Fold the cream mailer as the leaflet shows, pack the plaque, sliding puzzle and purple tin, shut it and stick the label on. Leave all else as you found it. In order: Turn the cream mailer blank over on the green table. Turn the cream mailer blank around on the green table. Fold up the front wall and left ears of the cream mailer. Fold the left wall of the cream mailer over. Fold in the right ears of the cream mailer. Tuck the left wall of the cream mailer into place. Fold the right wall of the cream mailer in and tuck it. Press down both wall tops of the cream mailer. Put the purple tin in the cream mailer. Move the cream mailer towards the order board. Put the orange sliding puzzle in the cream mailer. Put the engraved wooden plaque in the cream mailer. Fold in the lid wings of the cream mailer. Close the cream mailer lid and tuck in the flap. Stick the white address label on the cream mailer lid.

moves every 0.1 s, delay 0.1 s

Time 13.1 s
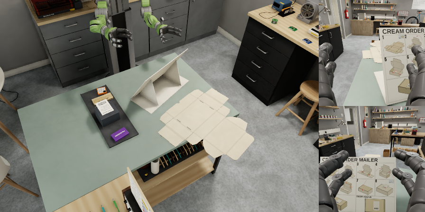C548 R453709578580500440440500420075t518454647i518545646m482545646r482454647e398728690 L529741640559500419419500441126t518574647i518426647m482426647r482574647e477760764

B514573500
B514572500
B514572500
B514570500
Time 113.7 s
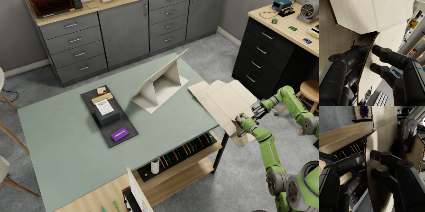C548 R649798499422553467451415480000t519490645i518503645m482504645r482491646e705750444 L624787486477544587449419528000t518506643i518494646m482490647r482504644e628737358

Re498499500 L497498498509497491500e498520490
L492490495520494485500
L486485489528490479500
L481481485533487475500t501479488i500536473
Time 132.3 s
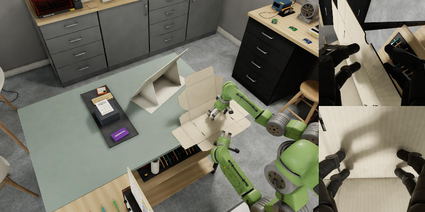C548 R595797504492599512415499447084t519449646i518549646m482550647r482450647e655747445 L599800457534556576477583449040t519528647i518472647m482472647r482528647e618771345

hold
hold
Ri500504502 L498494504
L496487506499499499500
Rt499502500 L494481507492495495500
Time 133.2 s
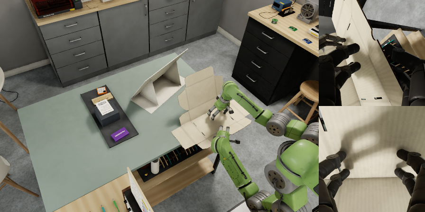C548 R595797504491599512415499447084t518450647i518549647m482550647r482450647e655747445 L596791460532566568495573432040t519528647i518472647m482472647r482532647e613768353

L480480520477486487500r500493499
L477484523477486487500i500502500m500502500r500494498
Rt499500501 L475488524478485488500t500495499i500508498m500507498r500488497
L469496522478485488500t500491498i500513497m500512497r500482495
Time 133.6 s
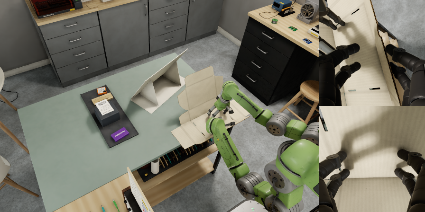C548 R595797505491599512415499448084t518451646i518550647m482550647r482450647e655747445 L590784467533579551523546414041t519529647i518472647m482472647r482536648e603759372

L464504519478485487500t500489497i500515495m500514496r500477494
L462511516479486488500t500494498i500507498m500507498r500484496
L466515513482488490500t500507502i500489503m500490503r500498501
Rt500499501 L474515511489493494500r500502501
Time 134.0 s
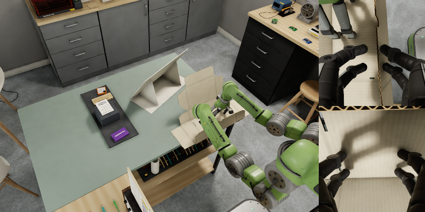C548 R595797505491599512415499448084t518451647i518550647m482550647r482450647e655747445 L578784474540586533547512413017t519519644i518486643m482485643r482526646e591746390

Rt500499500 L483515510t500507502
Ri500504501 L490514509
L493513508500500501500i500498500m500498500r500494500
L495513505r500489500
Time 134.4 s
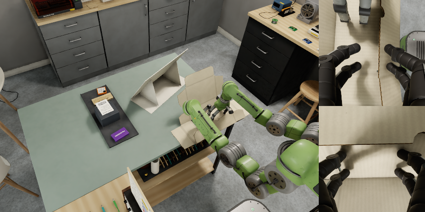C548 R595797504491599512415499448084t519450646i518550647m482550647r482450647e655747445 L570788478543586526553500415039t519528647i518473647m482473647r482537647e584741398

L497511502t500502500i500498500m500497500
L501505496i500498500m500498500r500483499
L505499492503502501500r500482498
Rt499498501 L515493490508505504500r500482498
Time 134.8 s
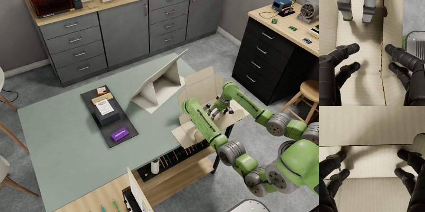C548 R595797505491599512415499448084t519451646i518550646m482550647r482450647e655747445 L570788479542587525554498416042t519529647i518471647m482471647r482538648e584741399

L525488489513509508500r500485497
L533489489517512510500
Re504508495 L532493487516511509500t500501500i500499500m500499500r500494499e528526466
L516500479500501500500r500498500
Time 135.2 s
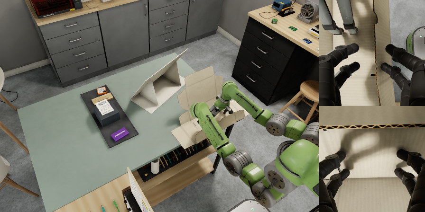C548 R595797504491599512415499448084t519449646i518549646m482550647r482450647e655747445 L579784474537586535544517412043t519530647i518470647m482470647r482523645e593747388

L499503471485490490500r500501500
L489492475485490490500m500499500r500503501
Ri500505502 L487478483493496495500r500507501
L484473489r500508501
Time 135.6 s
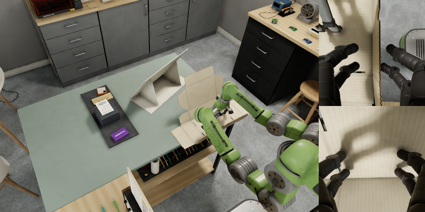C548 R595797504492599512415499448084t518450646i518549646m482550647r482450647e655746445 L581782463540587530551507414045t519531647i518470647m482470647r482523646e595747382

L480476491
L485487495
Rt499499501i500506501
L499501502
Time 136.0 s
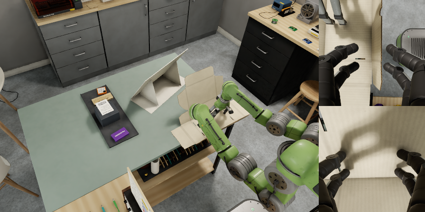C548 R595797504491599512415499448084t518450647i518549647m482550647r482450647e655746445 L574772459541586529551505414045t519531647i518470647m482469647r482530646e592740382

hold
L496501502499498498500
Ri500506501 L480502504500491492500
L462503507501483485500
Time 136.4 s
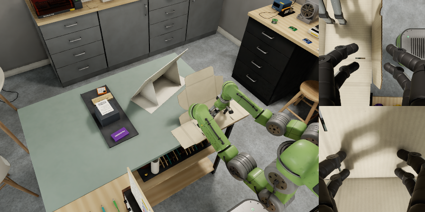C548 R595797504492599512415499448084t518450647i518550647m482550647r482450647e655746445 L574772459541586529552504414045t519531647i518470647m482469647r482530646e591740382

Ri500506501 L451503509502478481500
Rt500499501 L449505509502477481500
L448511509501478482500
Re504509495 L448517510501479483500e467504503
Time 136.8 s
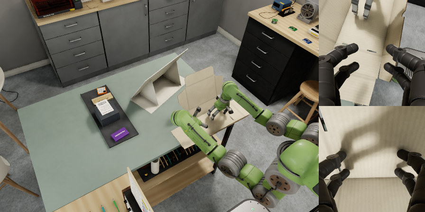C548 R595797504492599512415499448084t518450647i518550647m482550647r482450647e655746445 L556773462551574543572490432045t519531647i518470647m482469647r482530646e580738384

Ri500507501 L450521512502479485500
L455522517502480486500
L466522529501483490500
Rt499499500 L478523541500485493500
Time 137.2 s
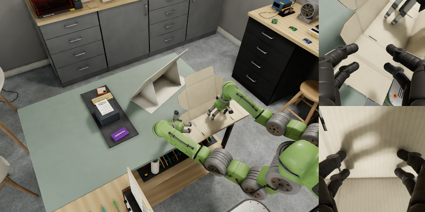C548 R595797504492599512415499447084t519450647i518549647m482550647r482450647e655746445 L536780468553561559584472454045t519531647i518470647m482469647r482530646e565738387

L489523548499487496500
Ri500508501 L498521548500490497500
L516514542501496498500
L530508533501501498500
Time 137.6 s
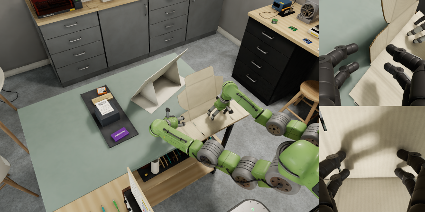C548 R595797504491599512415499447084t519450647i518550646m482550647r482450647e655746445 L530788485548557567588463469045t519531647i518470647m482469647r482530646e559735397

L525503520501502499500
hold
L501501502
hold
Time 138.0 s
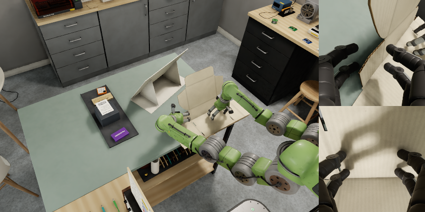C548 R595797505492599512415499447084t519450646i518550646m482550647r482450647e655746445 L539789494550555567586462467045t519531647i518470647m482469647r482530646e562735401

Ri500508501
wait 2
L500502501
hold
Rt498498501
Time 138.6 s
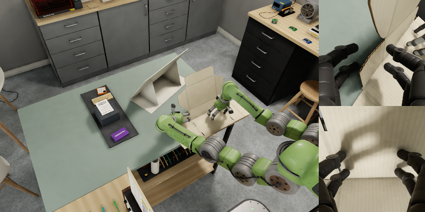C548 R595797505492599512415499447084t519450646i518550646m482550647r482450647e655746445 L539790493550555567586462467045t519531647i518470647m482469647r482530646e562736401

hold
hold
L509500484500506496500
L518498468500511494500
Rt499498501 L523497467501510494500
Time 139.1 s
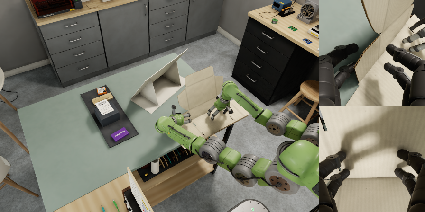C548 R595797504492599512415499448084t518450647i518550646m482550647r482450647e655746445 L542789489555553565583459463045t519531647i518470647m482469647r482530646e562736400

Ri500509501 L526496477502508497500
L528498485508508501500
Rt500499500 L529500491514510504500
L528502496517510506500
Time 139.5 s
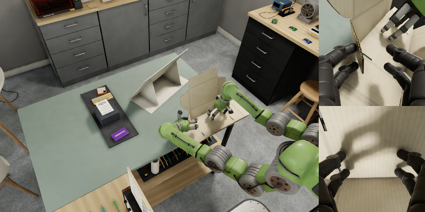C548 R595797504492599512415499448084t518450647i518549647m482550647r482450647e655746445 L552787479563547562578462450047t519531647i518468647m482468647r482530646e568742392

L527503501517508507500
L527503507514505507500i500503499
L526503512510502505500
L523503517506501503500
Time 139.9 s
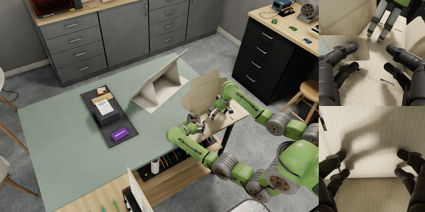C548 R595797504491599512415499447084t518450647i518550646m482550647r482450647e655746445 L564788479565540565575482436046t519531647i518469647m482469647r482530646e577749387

Ri500510501 L518504519
L510503515i500501500
L502502507
Rt500499501 L489500490498500499500
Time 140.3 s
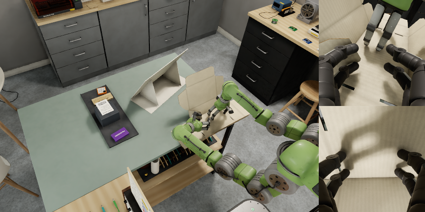C548 R595797505491599512415499447084t518450646i518550647m482550647r482450647e655746445 L570788485564538566575486435045t519531647i518470646m482469647r482530646e581751388

L474498475495499497500i500499500
L454497476484494492500
Ri500509500 L441498483475491488500
Rt500498500 L447502476483496493500
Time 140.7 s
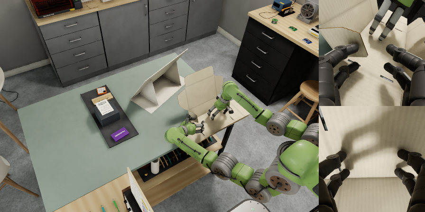C548 R595797505491599512415499447084t518451647i518550647m482550647r482450647e655746445 L557787477564543564577471443045t519531647i518470646m482469647r482530646e576748387

Ri500509500 L464508462496503501500
L483510453504507505500
R503521498 L496506450507509506500
L508505450507510506500e515512473
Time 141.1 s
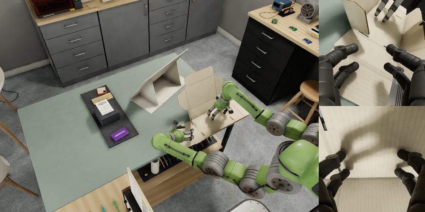C548 R595797505492599512415499447084t519450646i518550646m482550647r482450647e655746445 L543790461566547559575468442045t519531647i518470646m482469647r482530646e564742385

Re504512495 L517503452507509506500
Rt500498501 L528502456505507505500
Ri500509501 L536502460503505503500
L541501467502504502500
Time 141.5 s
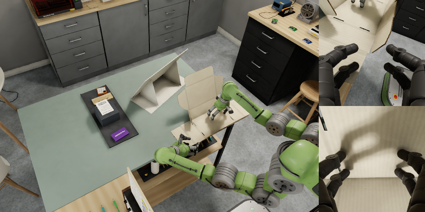C548 R595797505492599512415499447084t519450646i518550646m482550647r482450647e655747445 L551791440568547556570479432045t519531647i518470646m482469647r482530646e574747373

L543501476502504501500
L545501496
L544500513501502499500
L529500515
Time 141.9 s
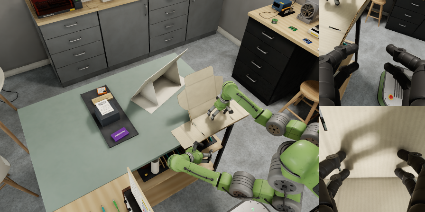C548 R595797505492599512415499447084t519450647i518550646m482550647r482450647e655747445 L569791432569547555569482429045t519531647i518470646m482469647r482530646e591749364

hold
Ri500509501 L501501503
hold
hold
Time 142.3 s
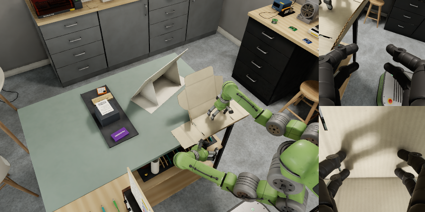C548 R595797505492599512415499447084t519450647i518550646m482550647r482450647e655747445 L574791435570547555568483429045t519531647i518470646m482469647r482530646e596750363

L500501504
L499501507
L493501515
L487501523
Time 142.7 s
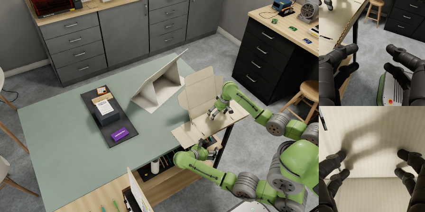C548 R595797505491599512415499447084t519450647i518550646m482550647r482450647e655747445 L574791436570546555568482429045t519531647i518470646m482469647r482530646e595750363

L485500531
Ri500509501 L487501535i500499501
Rt499498501 L491501535
L497501533i500498501
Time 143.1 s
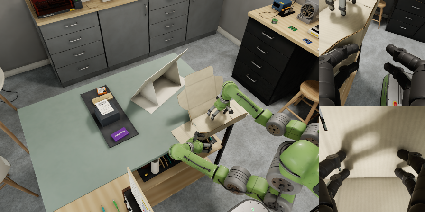C548 R595797505491599512415499447084t519450647i518550646m482550647r482450647e655747445 L569791449570546554567482428044t519531647i518471646m482469647r482530646e587750370

L504500530i500497501
L510500527i500495501
Ri500510501e504509495 L517501520e508507503
L521502513
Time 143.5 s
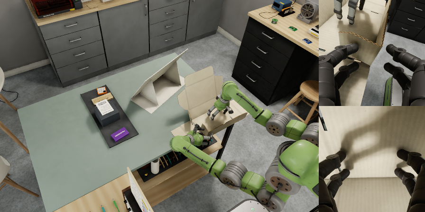C548 R595797504492599512415499447084t518450647i518550647m482550647r482450647e655747445 L571791460570546554568482428046t519531647i518469647m482469647r482530646e584750376

L522501506i500498500
Rt500498500 L517501500i500499500
L498502493i500500499
L476502487i500502500
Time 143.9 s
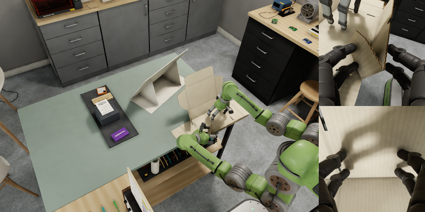C548 R595797505491599512415499447084t518450647i518550647m482550647r482450647e655746445 L579791461569547555568483429048t519531647i518467647m482468647r482530646e590752375

L459501482i500502500
L455501479
L469501486
hold
